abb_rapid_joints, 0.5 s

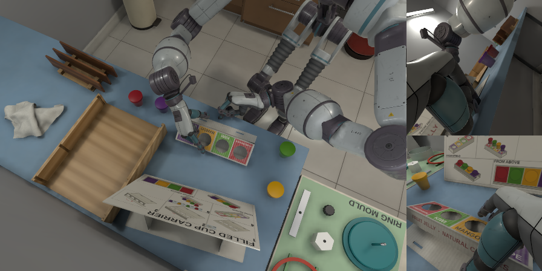R joints 64 30 -34 104 73 -75 19, 665 -7 816, -41 44 -80, 80 60 -8, 85, tips 22 -14 152, 21 130 153, 9 54 93. L joints -61 144 42 135 -37 -74 96, 555 -10 793, 69 -18 -70, -44 67 -60, 0, tips 30 -54 100, 26 -59 154, 8 -54 93. Torso joints 378. Camera 957 284 1735, -28 -29 -92, -69 72 -1
T_ROB_R: MoveAbsJ [64.4,30.2,-33.8,104.2,72.9,-75.1,19.0], vmax, fine, tool0;
T_ROB_R: g_MoveTo 85.4;
T_ROB_R: Set_thumb [21.9,-13.7,151.6];
T_ROB_R: Set_index [21.4,129.8,152.6];
T_ROB_R: Set_middle [9.5,54.3,92.8];
T_ROB_L: MoveAbsJ [-61.4,144.1,41.5,135.5,-37.4,-74.3,96.4], vmax, fine, tool0;
T_ROB_L: g_MoveTo 0.0;
T_ROB_L: Set_thumb [30.0,-54.4,99.9];
T_ROB_L: Set_index [25.8,-59.5,153.6];
T_ROB_L: Set_middle [8.0,-54.0,93.2];
Set_torso [377.8];

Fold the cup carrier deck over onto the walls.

T_ROB_R: MoveAbsJ [63.0,29.9,-33.7,103.6,71.3,-71.6,15.2], vmax, fine, tool0;
T_ROB_R: g_MoveTo 85.6;
T_ROB_R: Set_thumb [22.1,-13.8,151.6];
T_ROB_R: Set_index [22.2,129.7,152.2];
T_ROB_R: Set_middle [8.4,54.3,92.9];
T_ROB_L: MoveAbsJ [-62.0,144.4,41.1,134.3,-36.7,-73.6,96.7], vmax, fine, tool0;
T_ROB_L: Set_thumb [29.2,-55.2,99.2];
T_ROB_L: Set_index [30.8,-34.7,141.6];
T_ROB_L: Set_middle [8.0,-54.4,93.9];
